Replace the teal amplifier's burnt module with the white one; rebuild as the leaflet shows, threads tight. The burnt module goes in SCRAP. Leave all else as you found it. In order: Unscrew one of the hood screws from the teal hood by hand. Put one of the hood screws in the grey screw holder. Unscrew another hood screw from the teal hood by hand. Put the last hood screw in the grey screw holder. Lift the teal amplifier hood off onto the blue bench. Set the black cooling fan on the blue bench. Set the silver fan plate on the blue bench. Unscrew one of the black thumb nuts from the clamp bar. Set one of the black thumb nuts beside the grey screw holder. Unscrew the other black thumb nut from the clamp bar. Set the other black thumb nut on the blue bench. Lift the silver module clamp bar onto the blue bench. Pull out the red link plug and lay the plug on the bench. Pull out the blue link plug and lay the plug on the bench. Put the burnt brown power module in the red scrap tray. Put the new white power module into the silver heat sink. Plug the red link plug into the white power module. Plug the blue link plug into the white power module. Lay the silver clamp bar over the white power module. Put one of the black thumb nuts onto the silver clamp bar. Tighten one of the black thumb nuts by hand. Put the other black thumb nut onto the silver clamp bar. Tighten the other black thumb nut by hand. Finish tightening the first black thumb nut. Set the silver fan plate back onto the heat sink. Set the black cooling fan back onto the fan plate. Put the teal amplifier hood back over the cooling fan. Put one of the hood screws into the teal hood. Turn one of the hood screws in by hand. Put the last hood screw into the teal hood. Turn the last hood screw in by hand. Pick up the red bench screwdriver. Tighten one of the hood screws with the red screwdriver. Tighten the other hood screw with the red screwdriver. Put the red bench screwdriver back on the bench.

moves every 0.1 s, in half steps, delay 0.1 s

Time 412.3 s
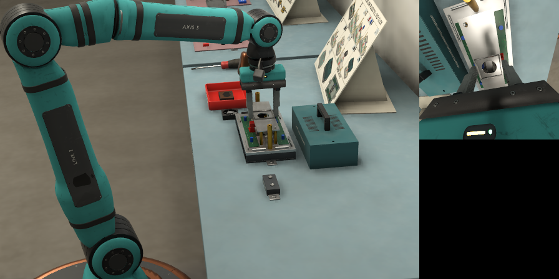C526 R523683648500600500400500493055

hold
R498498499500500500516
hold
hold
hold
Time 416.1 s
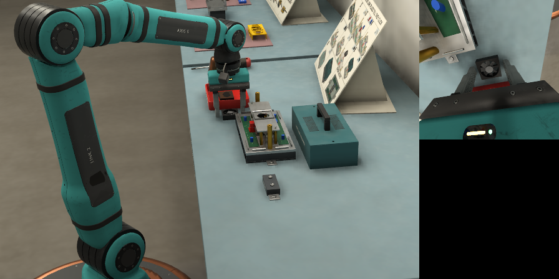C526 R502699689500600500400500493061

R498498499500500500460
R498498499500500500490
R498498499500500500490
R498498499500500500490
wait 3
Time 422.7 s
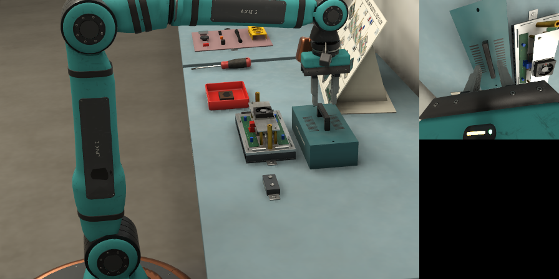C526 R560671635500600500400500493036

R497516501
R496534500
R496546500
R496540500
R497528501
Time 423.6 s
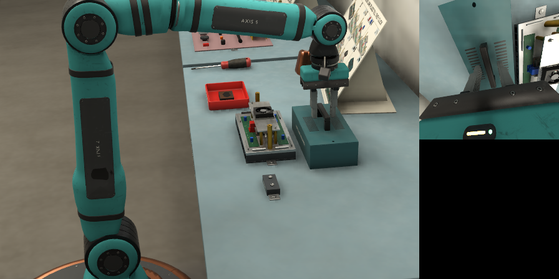C526 R560680636500600500400500493036

R498498499500500500464
hold
hold
hold
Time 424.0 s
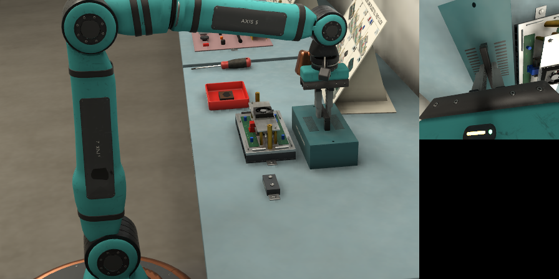C526 R560680636500600500400500493013

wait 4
R497474501
R497450501
R498422499
R496410500
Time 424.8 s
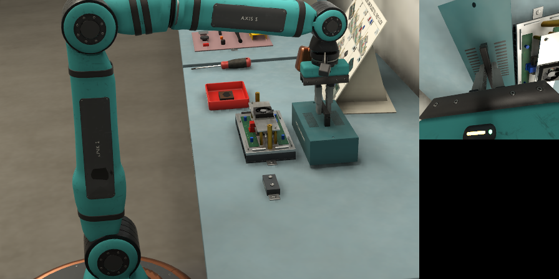C526 R560675636500600500400500493013

R482412505
R462420512
R432432520
R408440530
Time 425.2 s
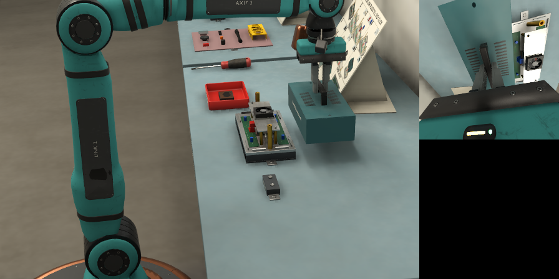C526 R556661637500600500400500493013

R388448536
R380454539
R379464536
R388476536
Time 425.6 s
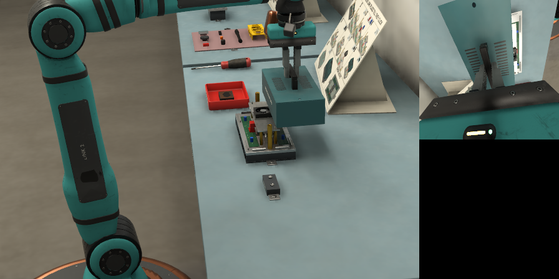C526 R538653643500600500400500493013

R411504528
R439534519
R467564510
R486576502
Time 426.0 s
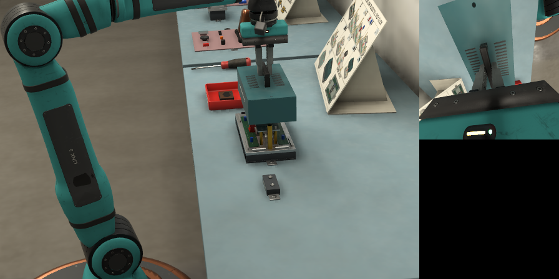C526 R524655648500600500400500493013

R496570500
R498554499
R498532499
R498516499
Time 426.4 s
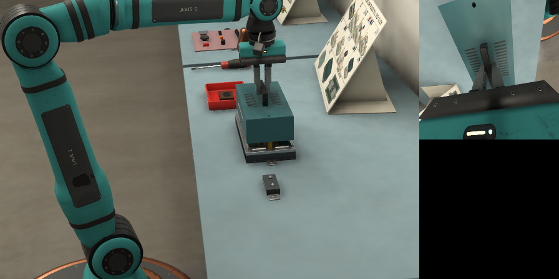C526 R523667648500600500400500493013

R498504499
hold
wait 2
R498498499
R498502499
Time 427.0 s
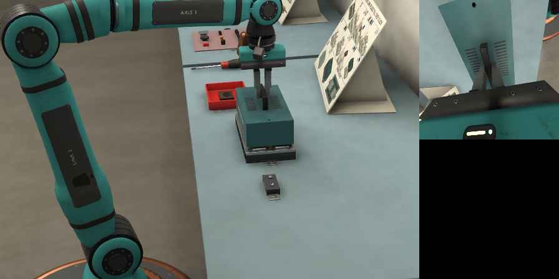C526 R523669648500600500400500493013

R498506499
R498508499
R498508499
R498508499
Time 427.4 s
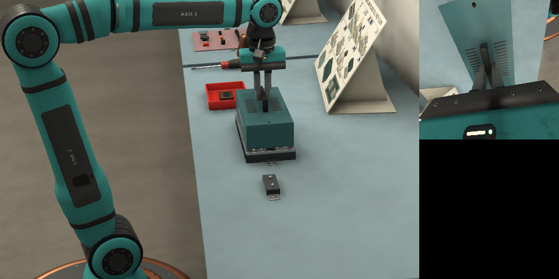C526 R523671648500600500400500493013

R498506499
R498500499
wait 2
R498498499500500500523
hold
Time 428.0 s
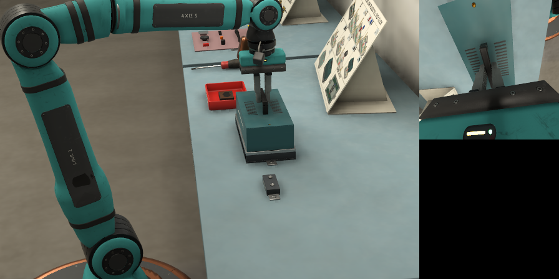C526 R523672648500600500400500493013

hold
hold
R498486499
R498464499
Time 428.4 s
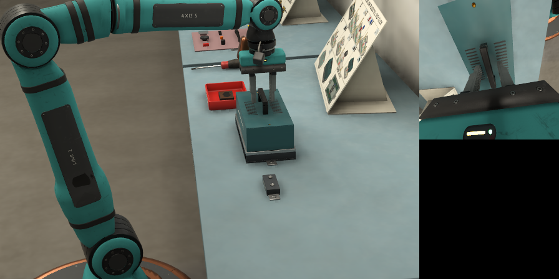C526 R523672648500600500400500493036

R500444491
R500434476
R498450449500492500481
R498476420500478500500
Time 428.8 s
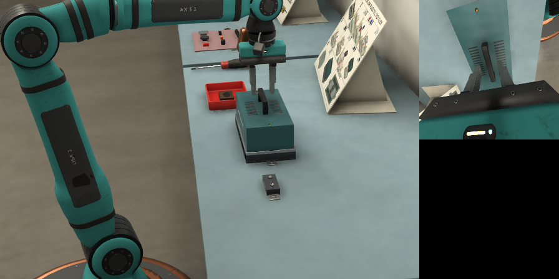C526 R523665647500600500400500493036

R498508396500466500500
R498528381500460500500
R498542375498462499500
R499548373498462499500
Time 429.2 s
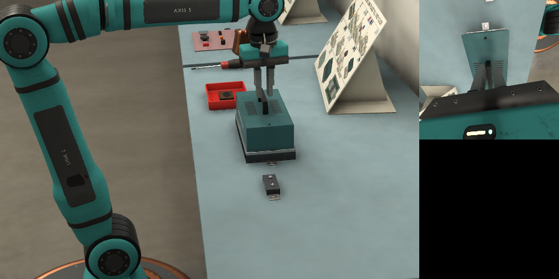C526 R523663631500600501403500477017

R498550370498464499500
R498548370498464499500
R497550372498462499500
R499550373498460499500
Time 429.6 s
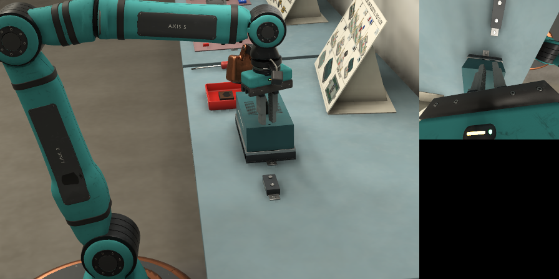C526 R523672609500600501410500456017

R498554381498462499500
R500554391497466501500
R499552414496476500500
R500546441496486500500
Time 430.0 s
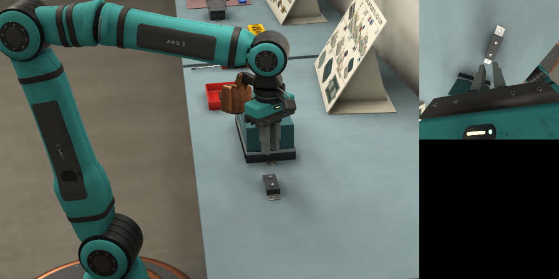C526 R523681589500600502422501437017

R497534466
R497522483498498499500
hold
R499504497
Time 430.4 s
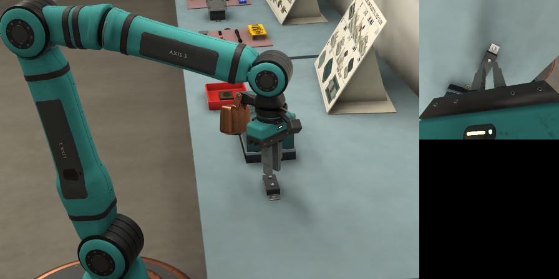C526 R523688581500600500427500432017

R498500499
hold
hold
R497514501
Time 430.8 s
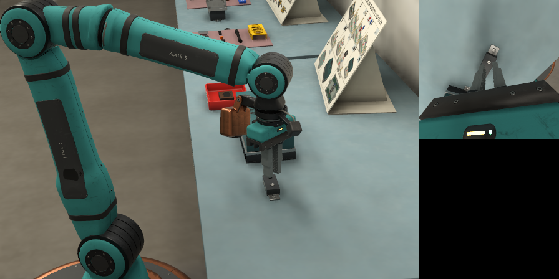C526 R523688580500600500427500432017

R497528501
R497538501
R498534499
R498522499
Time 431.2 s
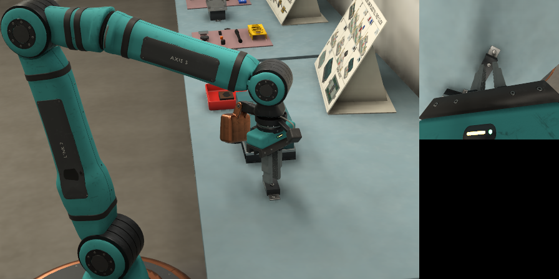C526 R523693581500600500427500432017

R498512499
hold
hold
hold
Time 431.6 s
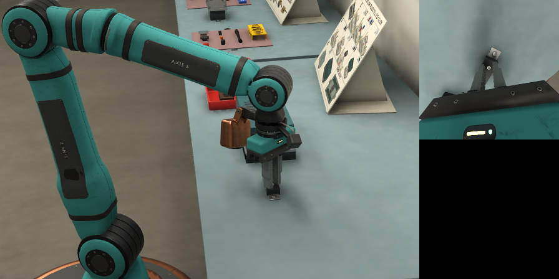C526 R523696580500600500427500432017

R497500501500500500483
hold
hold
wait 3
R498478499
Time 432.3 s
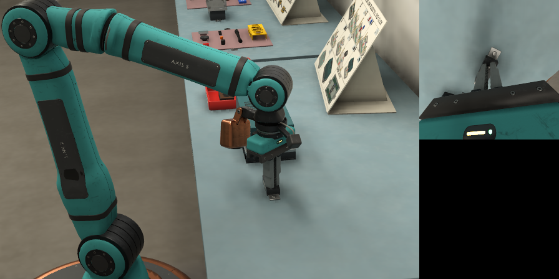C526 R523696580500600500427500432007

R499458502
R499438513
R500432530500498500500
R500434555500480500500
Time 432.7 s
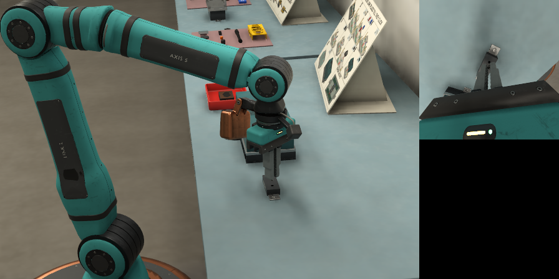C526 R523689581500600500427500432007

R501436577500460500500
R502442595500446500500
R504444605502442501500
R504448611502442501500
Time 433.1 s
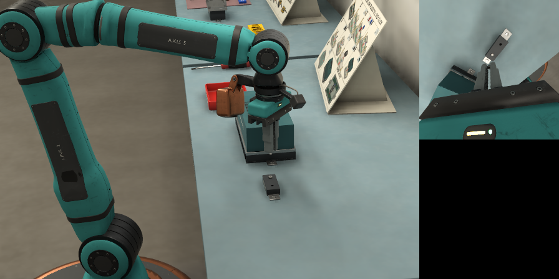C526 R523678595500600499443499418007

R504450611502442501500
R502460606503446499500
R501472597503450499500
R502494571503466499500
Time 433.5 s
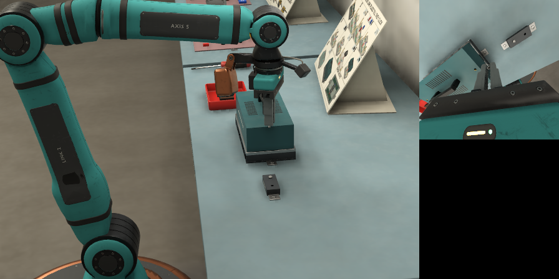C526 R524671613500600499474499404007

R501510542
R499518517
R499514506
hold
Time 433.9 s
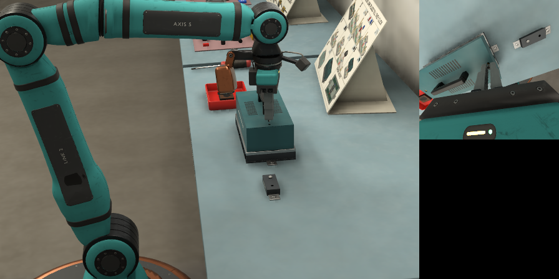C526 R525672621500600500485500401007

hold
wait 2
R498502499
R498506499
R498508499
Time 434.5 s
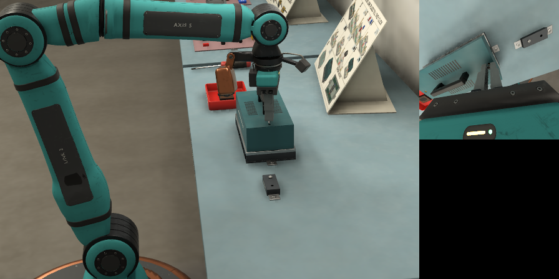C526 R525673621500600500485500401007

R497508501
R497508501
R497508501
R498506499
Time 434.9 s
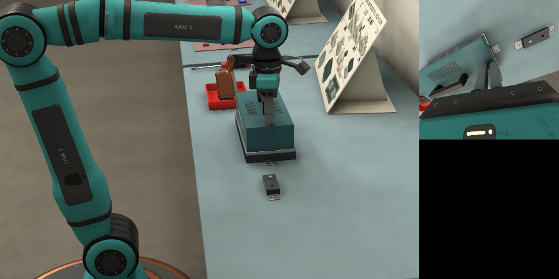C526 R525674621500600500485500401007

R498498499
hold
hold
hold
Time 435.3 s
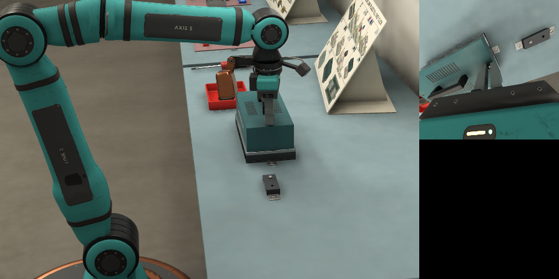C526 R525675621500600500485500401007

hold
hold
R497500501499498502500
R500502500
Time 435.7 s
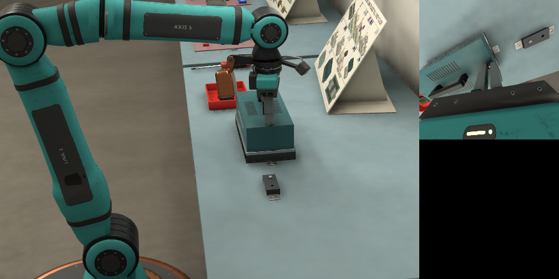C526 R525674621500600500485500401007

R499502502
R497502501
R495500502
R493498501
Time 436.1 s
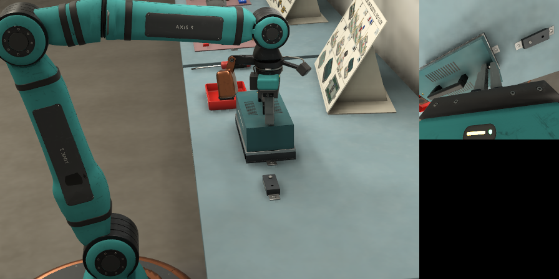C526 R525675621499600499485499401007

R494498499
hold
R495498498
R497498497
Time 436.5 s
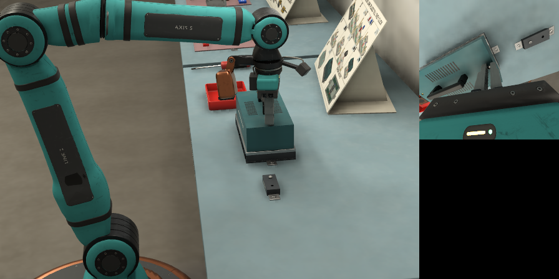C526 R525675621500600500485500401007

hold
R501498498
R500498500
R501498503
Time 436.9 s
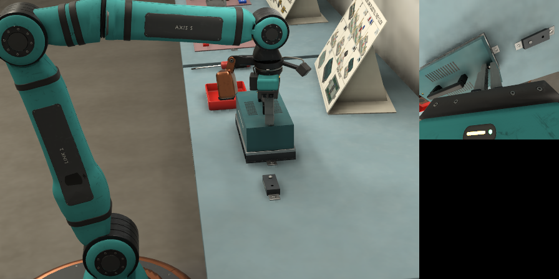C526 R525675621500600500486500401007

R498498505
R496498505
R494498504
R493498501
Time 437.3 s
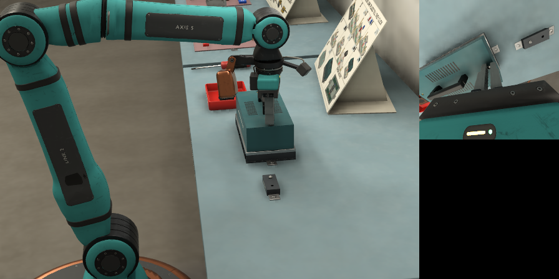C526 R525675621499600499485499401007

R492498499
R493498497
hold
R495498496
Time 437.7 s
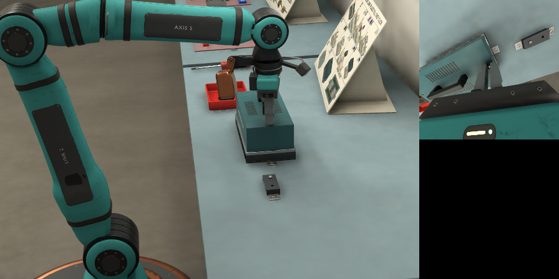C526 R525675621500600500485500401007

R499498497
hold
R498498499
R497498501
hold
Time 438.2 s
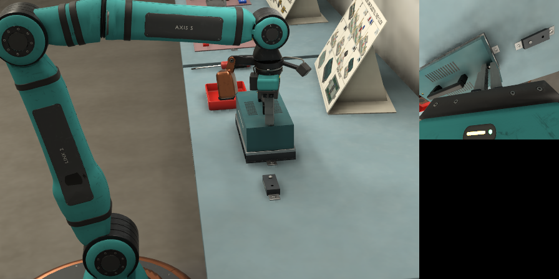C526 R525675621500600500486500401007

R496498500
hold
hold
R496498500500546500500
R496498500500592500500
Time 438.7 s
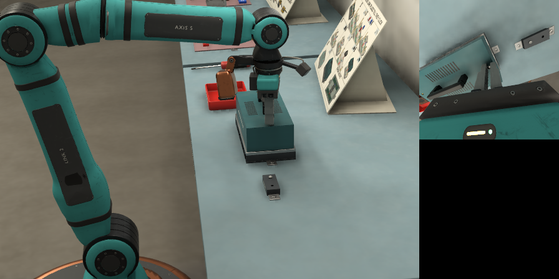C526 R525675621500600500485500401007

R497498501500628500500
R497498501500636500500
R497498501500638500500
R497498501500640500500
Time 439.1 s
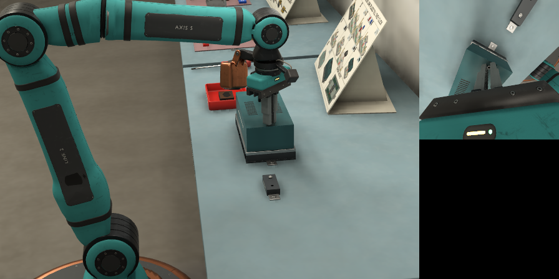C526 R525675621500600499424499435007

R497498501500638500500
R497498501501638498500
R497498501501638498500
R497498501501640498500
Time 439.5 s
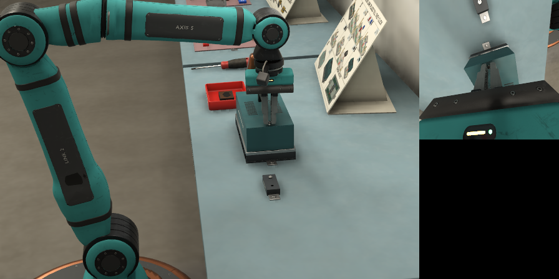C526 R525675621499600499401499512007

R497498501500638500500
R497498501500638500500
R497498501500638500500
R497498501499640497500
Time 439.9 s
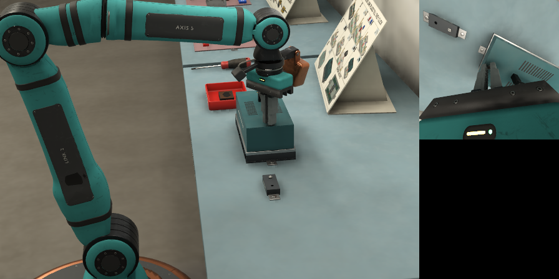C526 R525675621499600500441499581007

R498498499498640499500
R498498499498638499500
R498498499500638500500
R498498499498636499500
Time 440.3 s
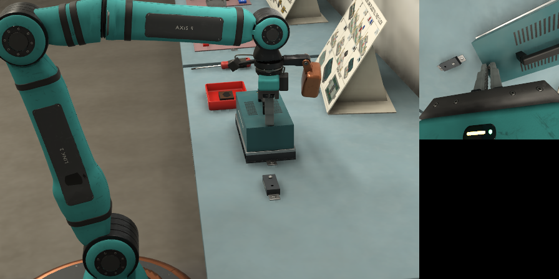C526 R525675621499600500521500598007

R498498499498636499500
R498498499497636501500
R498498499497638501500
R496498498497638501500
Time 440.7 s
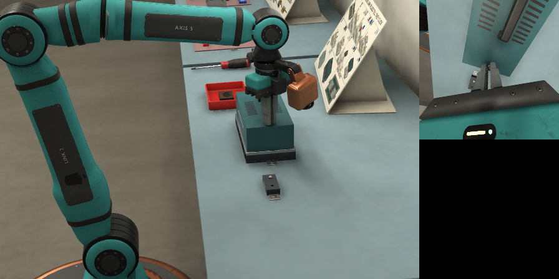C526 R525675621500600500585500552007

R496498498498638499500
R496498498498636499500
R496498498498636499500
R496498500499636502500
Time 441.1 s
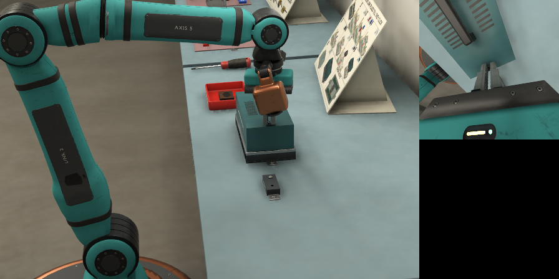C526 R525675621500600500596500472007

R496498500499638502500
R496498500499630502500
R496496500499592502500
R496496500500548500500
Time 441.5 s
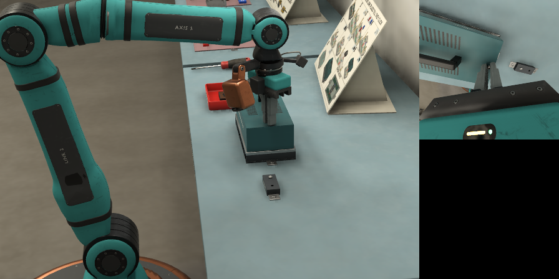C526 R525675621500600499547500412007

hold
hold
hold
R498498499
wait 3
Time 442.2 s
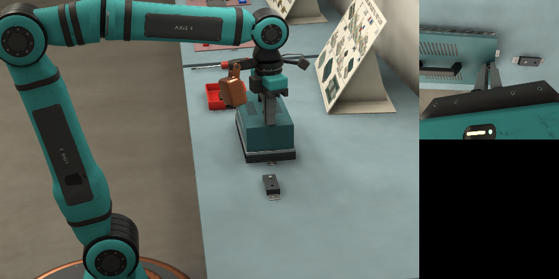C526 R525675621500600500535500407007

R497498501500500500510
hold
R497498501500498500500
R498498499502464501500
